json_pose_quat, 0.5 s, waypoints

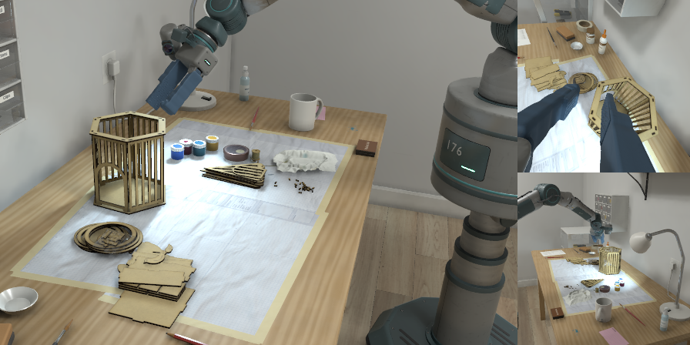R 871 -229 237, 71 12 -70, 13 -99 -4, 39. Camera 1346 952 682, -48 -77 -43, -86 51 6
{"arm": {"position": [0.871, -0.229, 0.237], "rotation": [0.042, -0.919, -0.051, -0.388], "gripper": 0.039}}

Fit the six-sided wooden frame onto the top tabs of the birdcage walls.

{"arm": {"position": [0.860, -0.232, 0.255], "rotation": [0.041, -0.919, -0.051, -0.388]}}
